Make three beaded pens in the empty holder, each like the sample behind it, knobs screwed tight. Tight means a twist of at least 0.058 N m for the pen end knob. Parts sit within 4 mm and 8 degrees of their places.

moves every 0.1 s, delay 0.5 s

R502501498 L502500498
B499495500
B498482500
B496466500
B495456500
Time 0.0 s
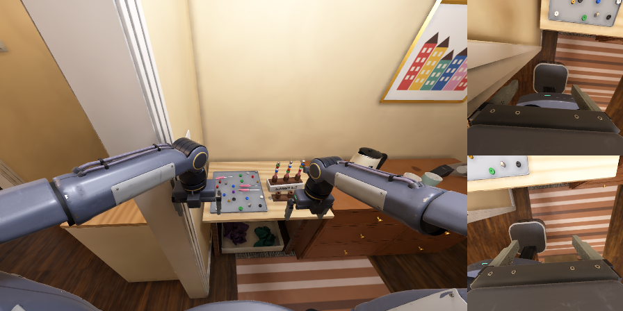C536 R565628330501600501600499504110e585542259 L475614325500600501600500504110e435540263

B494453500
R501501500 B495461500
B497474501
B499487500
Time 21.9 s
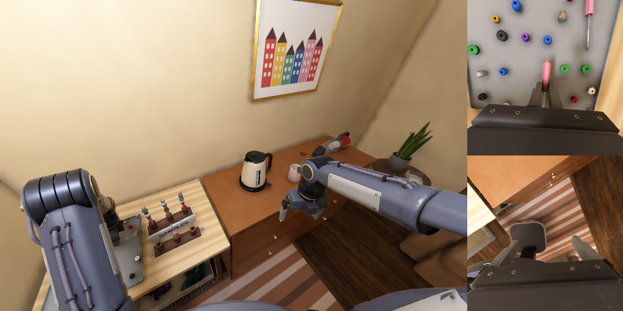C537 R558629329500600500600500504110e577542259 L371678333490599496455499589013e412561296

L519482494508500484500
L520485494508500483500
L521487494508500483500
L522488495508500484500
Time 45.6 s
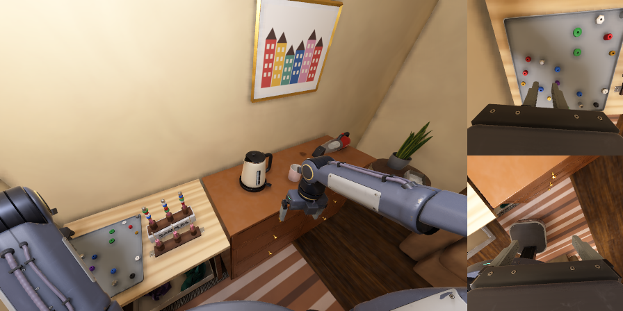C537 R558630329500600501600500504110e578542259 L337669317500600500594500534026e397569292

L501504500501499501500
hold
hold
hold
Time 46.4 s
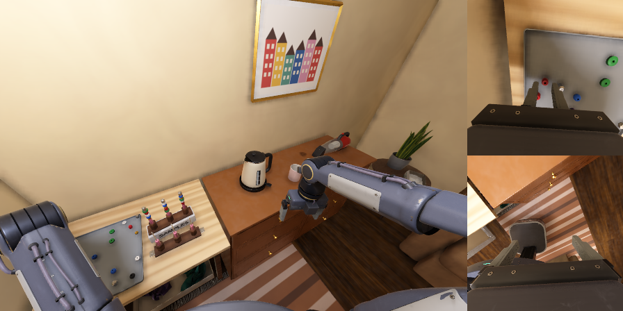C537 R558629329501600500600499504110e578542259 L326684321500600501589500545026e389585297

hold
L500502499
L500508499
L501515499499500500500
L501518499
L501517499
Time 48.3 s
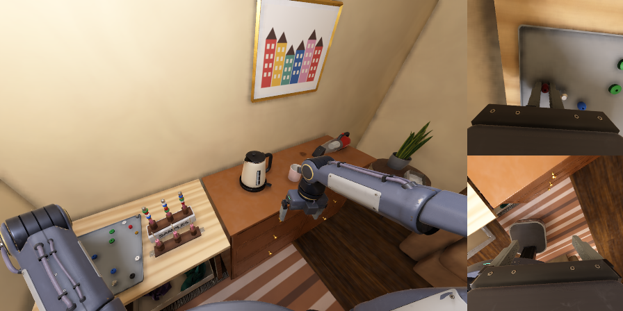C537 R558629329501600500600499504110e578542259 L326691321500600499589500545015e387590298

L520458499
L532463500
L542471501
L548478502e534463493
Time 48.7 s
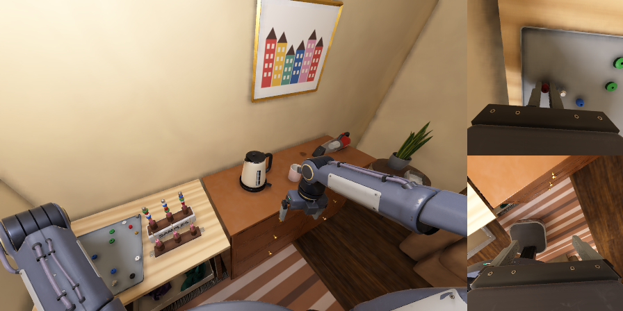C537 R558629329501600500600499504110e578542259 L326684321500600500589500545015e389585297

L550483503
L551486505
L551487505
L551488506
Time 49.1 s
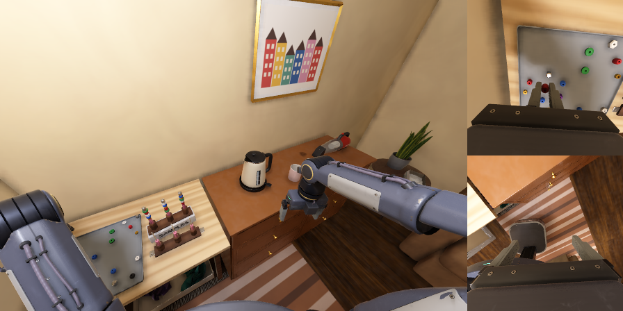C537 R558630329501600500600499504110e578542259 L339668321499600500589501545015e399569293

L550489508
L549489509
L550489509
L551489510
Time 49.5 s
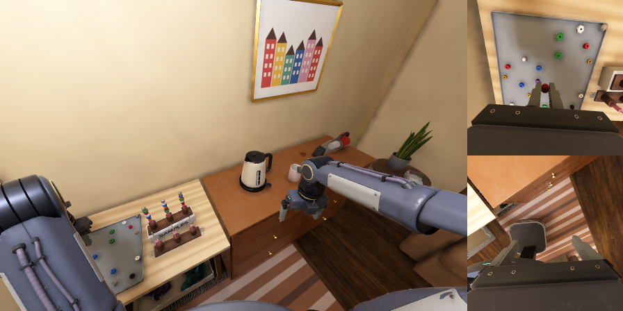C537 R558630329501600500600499504110e578542259 L361661323499600500589501545015e413556289

L550489511
L548490511e520490489
L548490512
L549490513
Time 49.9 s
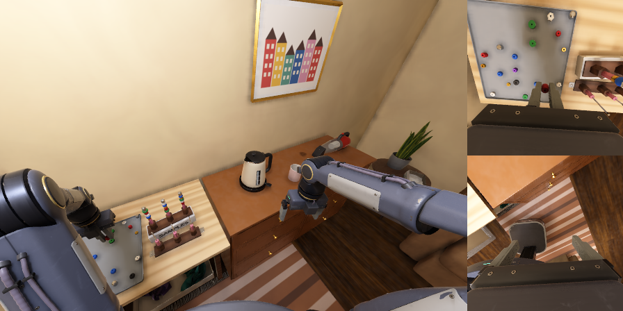C537 R558630329501600500600499504110e578542259 L383656327499600500589501545015e423548282

L550490513
L549491513
L550492515
L550493517
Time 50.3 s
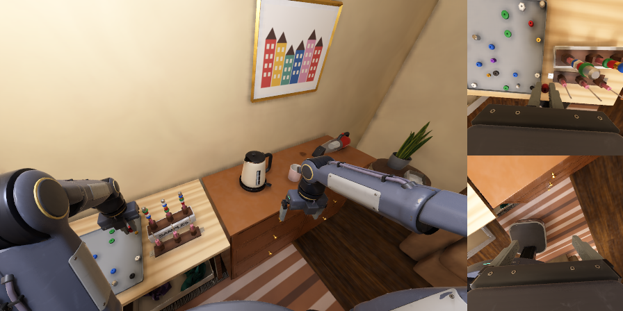C537 R558630329501600500600499504110e577542259 L404651332499600500589501545015e431544278

L548496517
L548503517
L543510515
L529518511e521507515
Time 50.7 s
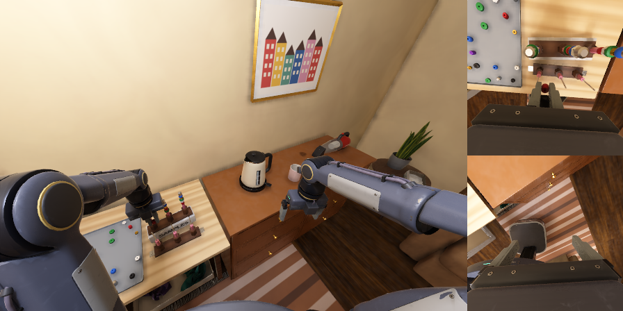C537 R558630329501600500600499504110e577542260 L427646339499600500589501545015e439542277

L515522506
L505515501
L500505499
L499501499
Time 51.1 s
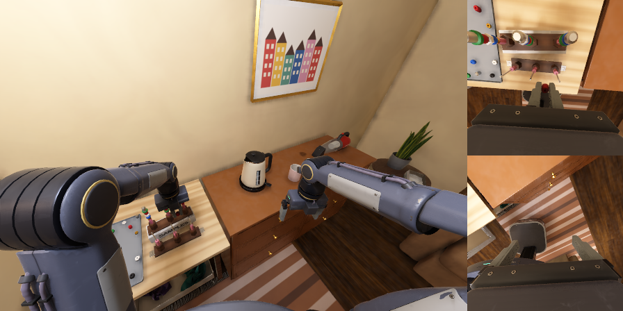C537 R558630329500600500600500504110e577542259 L447647346499600499589501545015e449544282

hold
hold
hold
hold
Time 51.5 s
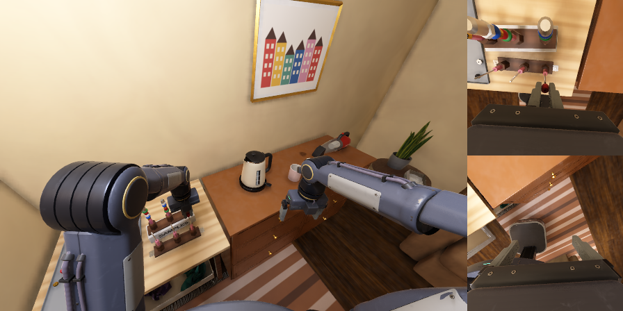C537 R558630329500600500600500504110e577542259 L451653347500600500589500545015e453546287

hold
hold
L499501499
hold
L499501499
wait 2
L499502499
L500503500
L500505500
L500505499
L500505499
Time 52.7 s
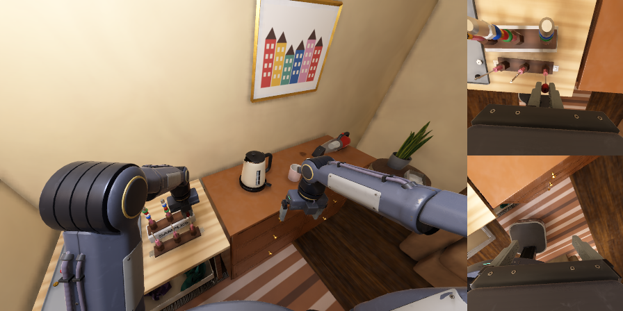C537 R558630329500600500600500504110e577542259 L451653347500600500589500545015e453546287

L500505499
L499504499
hold
hold
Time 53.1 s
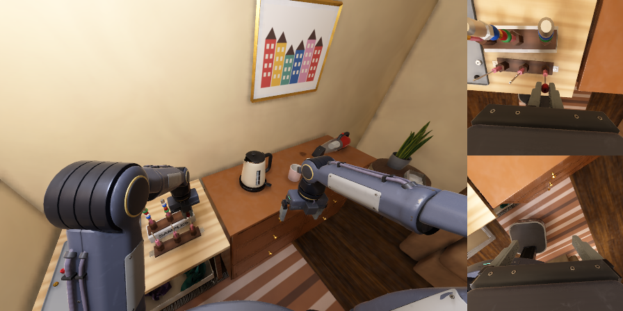C537 R558630329500600500600500504110e577542259 L451654348500600500589500545015e453547288

L500501499
hold
L500507499
L500517499
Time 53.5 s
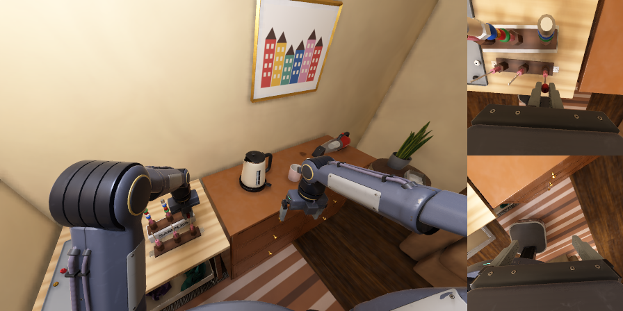C537 R558630329500600500600500504110e577542259 L451656348500600500589500545015e453547288

L499524499
L499527499501500499500
L500527499
L500524499
L500517499500500500510
L500508499500500500508
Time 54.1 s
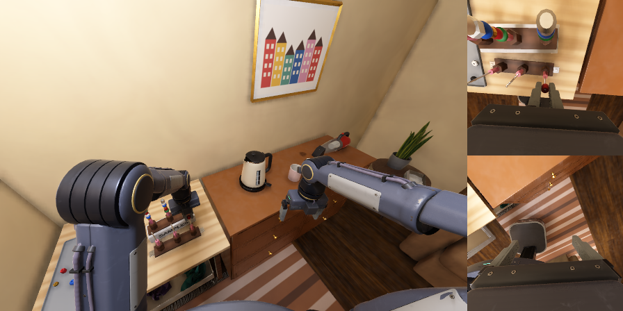C537 R558630329500600500600500504110e577542259 L451660348500600500589500545015e454549292

hold
hold
hold
hold
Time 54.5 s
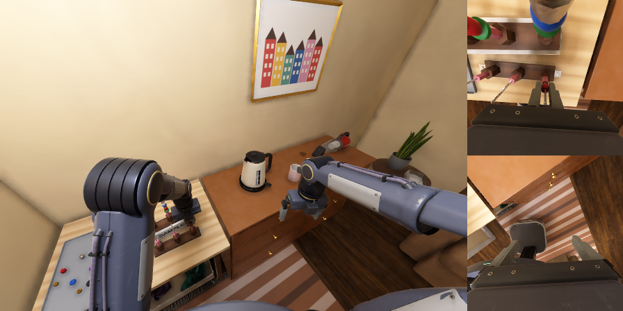C537 R558630329500600500600500504110e577542259 L451671348501600500589499545015e455553298

L499492499
L499476499
L500462499500500500504
L500453499
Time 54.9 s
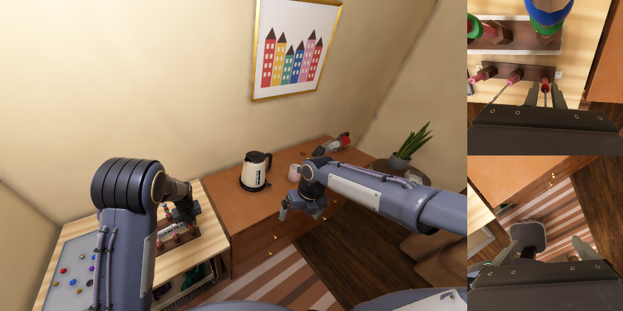C537 R558630329500600500600500504110e577542259 L451672348501600500589499545023e455554299

L497451498
L491453495
L480467487
L467487478
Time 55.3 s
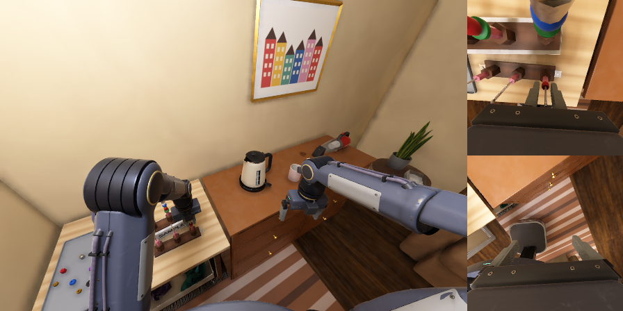C537 R558630329500600500600500504110e577542259 L451665348501600500589499545023e454549292

L459504471e478493478
L456510470e479495480
L456512469500499500500
L458513470
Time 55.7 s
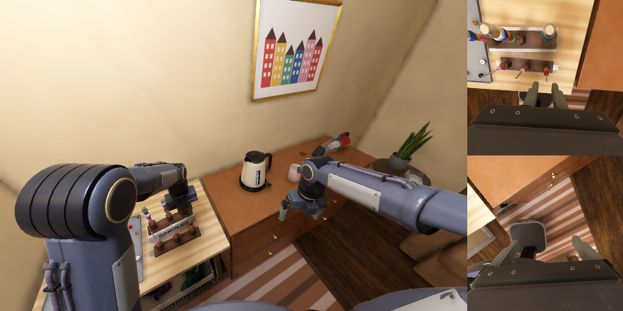C537 R558630329500600500600500504110e577542259 L448644346501600501589499545027e447543279

L458513470500498501500
L458513470500498501500
L458514470500498500500
L458514470500498500500
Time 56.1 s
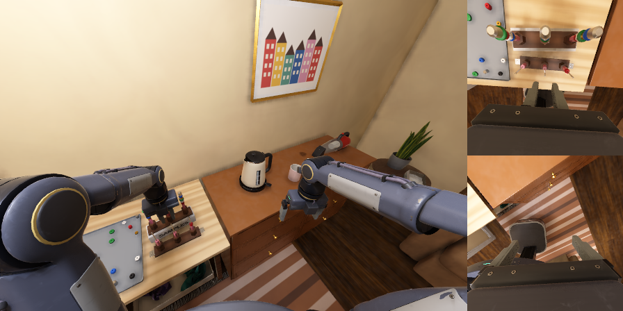C537 R558630329500600500600500504110e577542259 L431645335501600500589499545027e437541271

L457514470500498501500
L459514470500498501500
L459514470500498500500
L459514471500498500500
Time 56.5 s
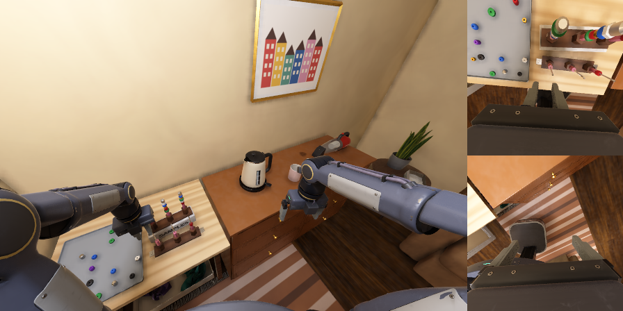C537 R558630330500600500600500504110e577542260 L412650322501600501588499547027e429541266

L458515470500498501500
L459515470500498501500
L458516470
L459517471500499500500
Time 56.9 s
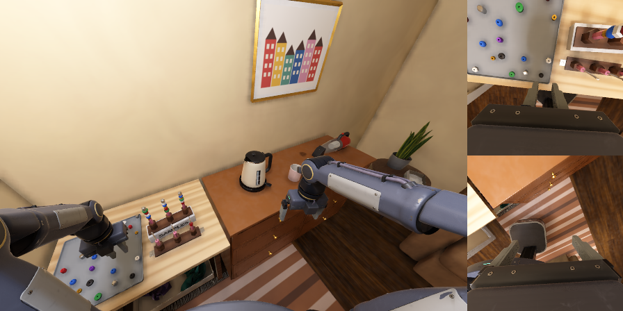C537 R558630330500600500600500504110e578542260 L393656309501600501587499550027e423542265

L460519471500499500500
L459520470500499501500
L460523471500499501500
L463526472
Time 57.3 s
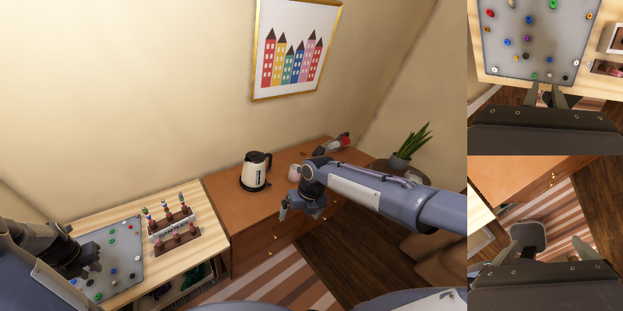C537 R558630330500600500600500504110e578542260 L375662296501600501585499553027e416546271

L470528477
L481527485
L491520492
L498509497
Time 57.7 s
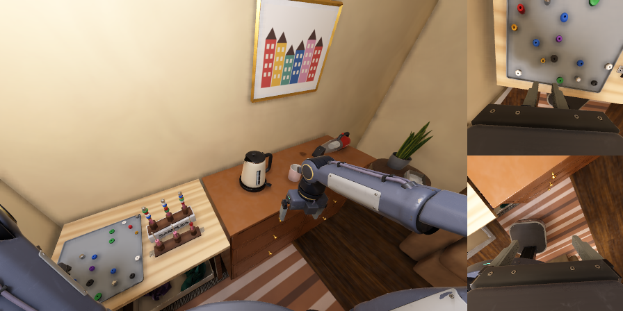C537 R558630330500600500600500504110e578542260 L357671284501600500584499554027e404555277

hold
hold
hold
hold
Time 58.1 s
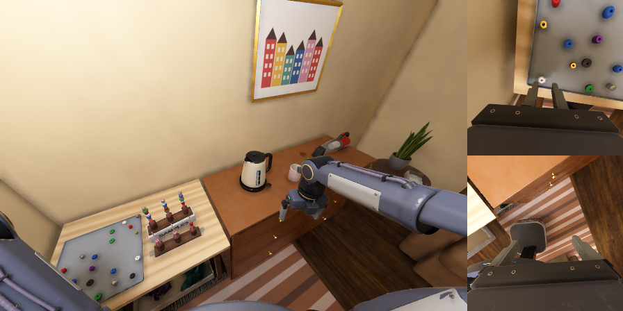C537 R558629330500600500600500504110e578542260 L346682276501600500584499554027e393564279

hold
hold
hold
L501509499500501500500
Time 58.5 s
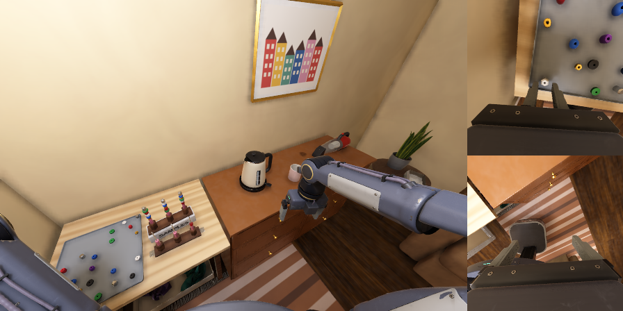C537 R558629330501600500600499504110e578542260 L345683275500600500584499554027e393564279

L501517499
L501518499500502500500
L501516499
L501509499500501501500
L501503499
hold
L501501499500500500473
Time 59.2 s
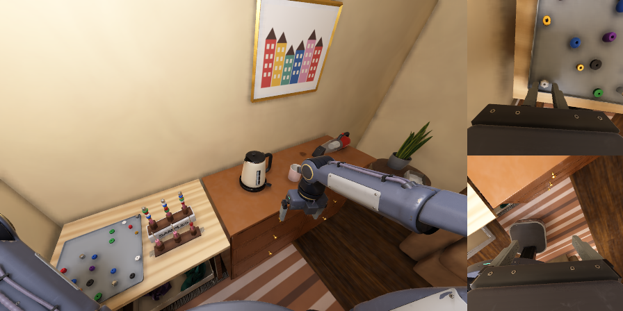C537 R558629330500600500600499504110e578542260 L345688275501600500585499553027e390568280

hold
hold
L500500499
hold
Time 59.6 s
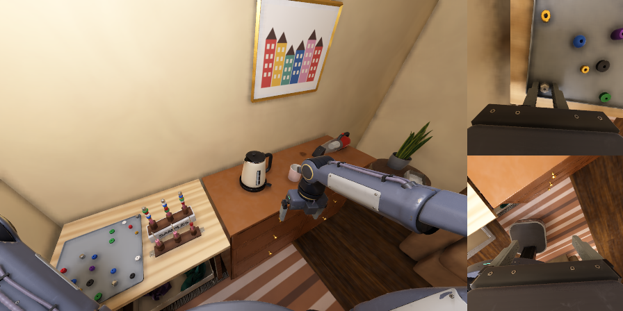C537 R558629330501600500600499504110e578542260 L346691275500600500586500552027e389569280

hold
L501498500
L501484500e512488501
L502470501
L511462508
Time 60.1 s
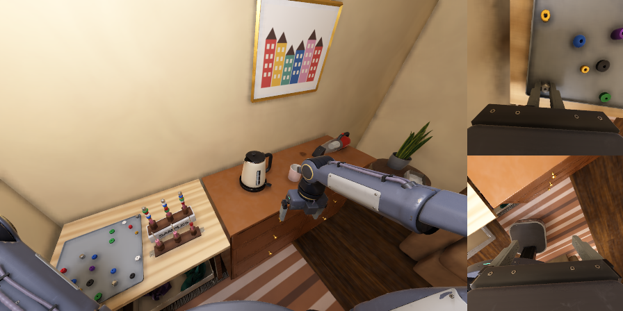C537 R558629330501600500600499504110e578542260 L346691275500600500586500552017e389569280

L520461516
L528468524
L534474530
L536480531500501499500
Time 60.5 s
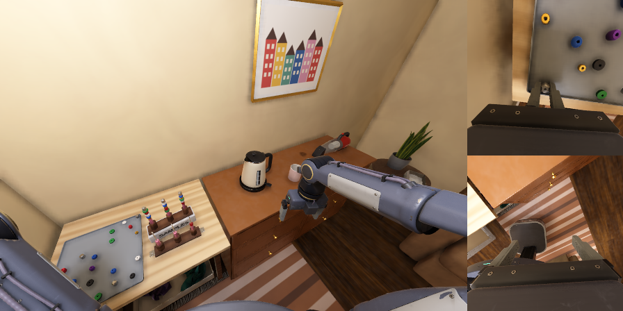C537 R558629330501600500600499504110e578542260 L346684276500600500585500552017e394565280

L537482532500502499500
L538483532500502500500
L538485531
L538486531500501499500
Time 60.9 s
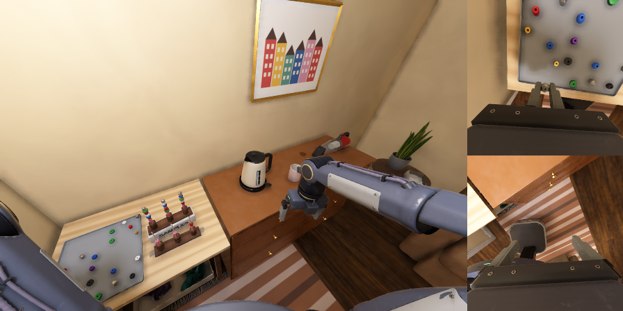C537 R558630330501600500600499504110e578542260 L357669286499600500585500552017e408552277

L539487531500502499500
L539487531500502500500e518492494
L540487531
L541488531500502500500
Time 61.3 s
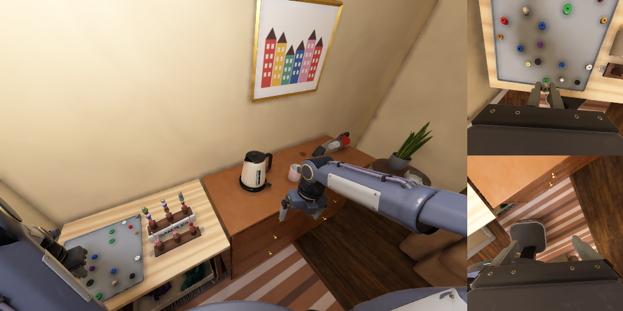C537 R558630330501600500600499504110e578542260 L374661300499600500587501550017e418546272

L541488530
L541488529500501499500
L542488529500501499500
L543489529
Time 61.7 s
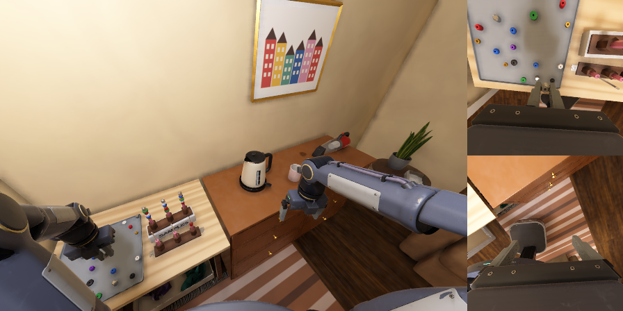C537 R558630330501600500600499504110e578542260 L391655314499600500588501548017e426543270

L543489527501501500500
L543489526
L544490525
L545492524e524502511
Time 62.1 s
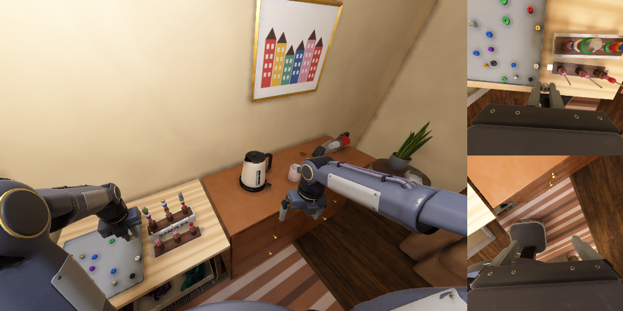C537 R558630330501600500600499504110e578542260 L410649327500600499589501546017e433541272

L546496522e526503512
L545506517e525505514
L541517513e523507515
L525524507e515508515
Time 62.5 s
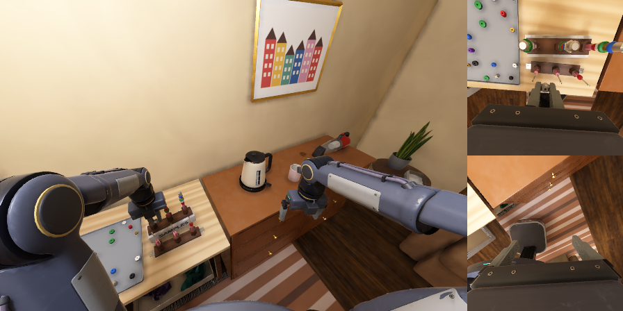C537 R558630329500600500600499504110e577542259 L429644339499600500589501545017e441542276

L511526501e508507513
L502516498e502503506
L500506498e500501501
L499501499
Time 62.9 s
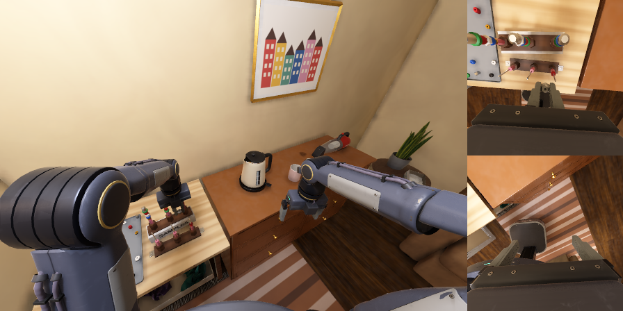C537 R558630329500600500600500504110e577542259 L448646347499600500589501545017e453544283

hold
hold
hold
L499501499
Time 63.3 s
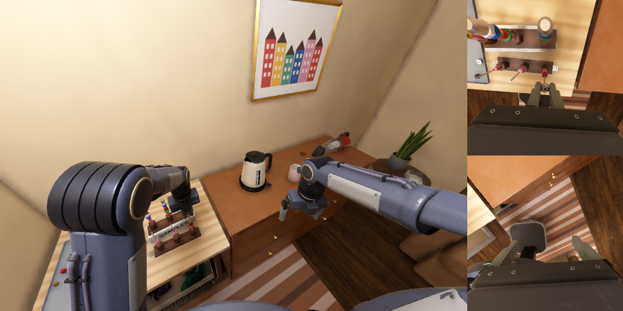C537 R558630329500600500600500504110e577542259 L452653348500600500589500545017e455546287

hold
L499501499
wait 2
L499502499
L500504499500501499500
L500505499
L499505499
L500505499
L500505499
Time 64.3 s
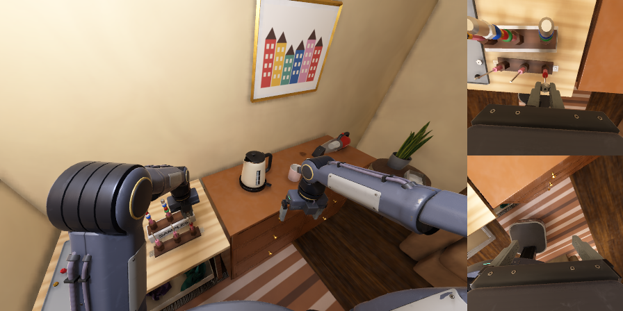C537 R558630329500600500600500504110e577542259 L451653348500600500589500545017e455546287

L500504499
hold
hold
hold
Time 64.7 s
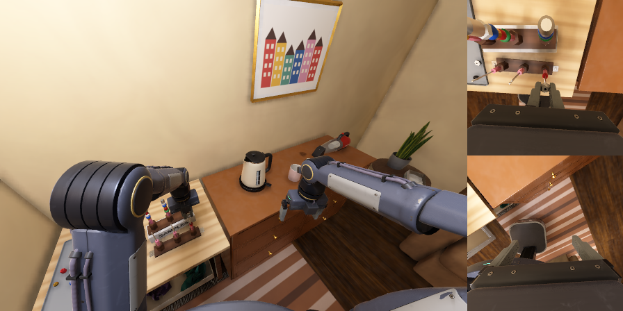C537 R558630329500600500600500504110e577542259 L451655348500600500590500544017e455547288

L499513499
L499525499
L499529499
L500525499500499501510
L500516498500499501508
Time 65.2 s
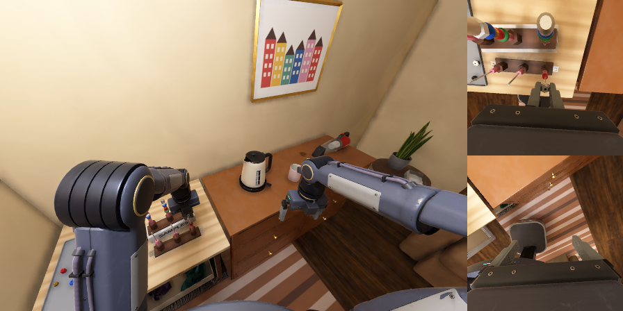C537 R558630329500600500600500504110e577542259 L451656348500600500590500544017e455547288

hold
hold
L499497499
L499484500
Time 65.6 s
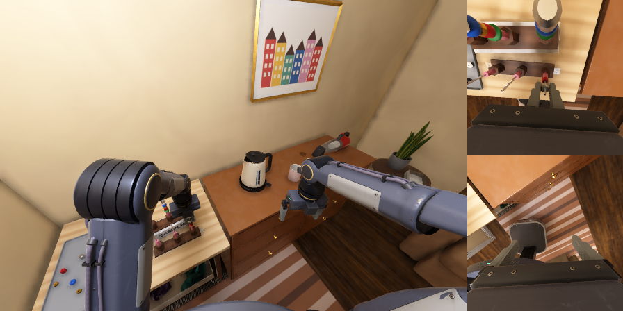C537 R558630329500600500600500504110e577542259 L451665347500600500590500545017e457551295

L499469500500500500506
L498457497
L493453495
L478464488
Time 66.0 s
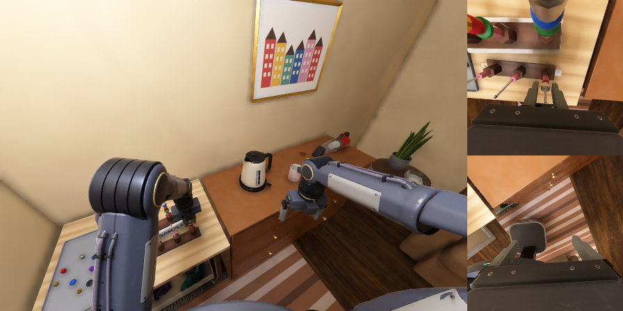C537 R558630329500600500600500504110e577542259 L451668347499600500589501545025e457552295

L462478482
L453491480e475492480
L451500481e477496485
L450506482500500500500e478499491
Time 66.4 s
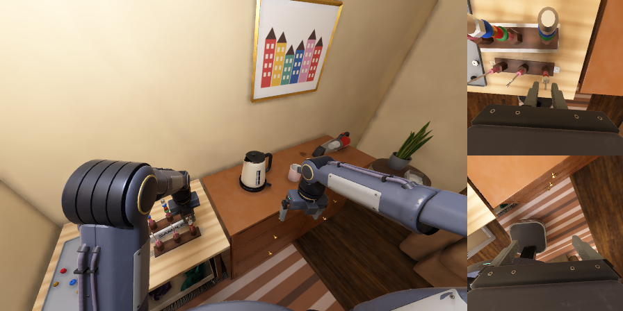C537 R558630329500600500600500504110e577542259 L450652347500600500589500545031e453545284

L449509484e480501496
L449511487
L449513489
L449515492
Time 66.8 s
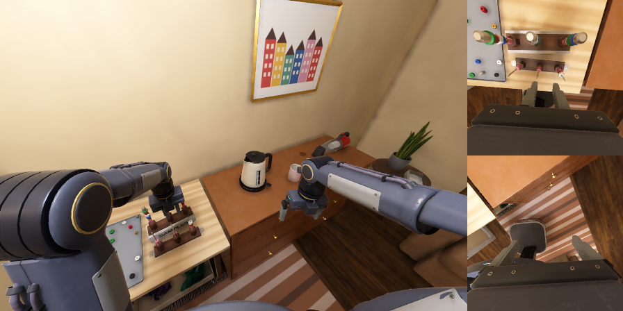C537 R558630329500600500600500504110e577542260 L434644340500600500589500545031e443542276

L450516495
L449517496
L450518498
L451520501
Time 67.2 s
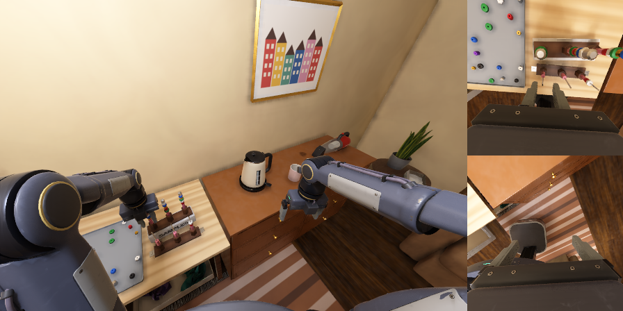C537 R558629330500600501600500504110e577542259 L411647334500600500589500545031e434543277

L452522504
L453526507
L457530509
L464535510
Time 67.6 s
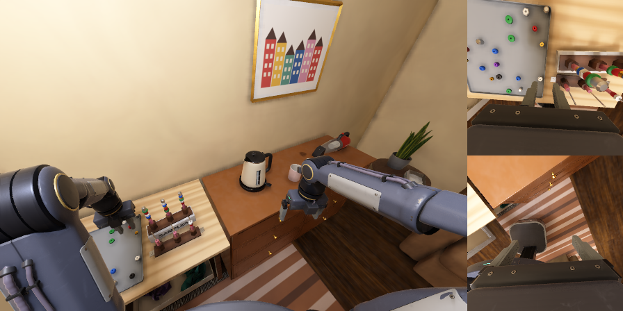C537 R558629329500600501600500504110e578542259 L389654332500600499589500545031e426549286

L471539509e480533522
L482537507e486528518
L493529504
L499517501
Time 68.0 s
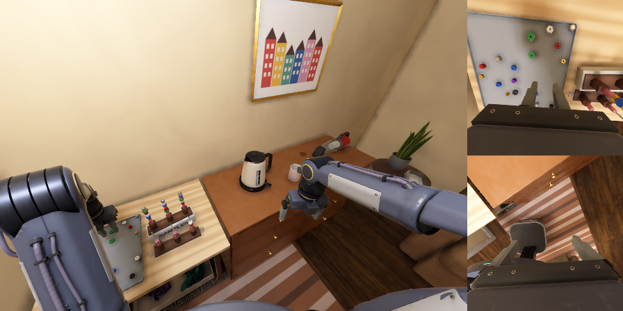C537 R558629329500600501600500504110e578542259 L368665335500600499589500545031e414561298

hold
hold
hold
L500500500
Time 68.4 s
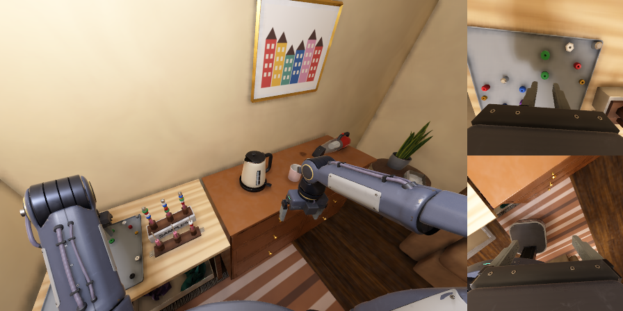C537 R558630329500600501600500504110e578542259 L358681339500600499589500545031e407574306

hold
L500505499
L501513499
L501518500
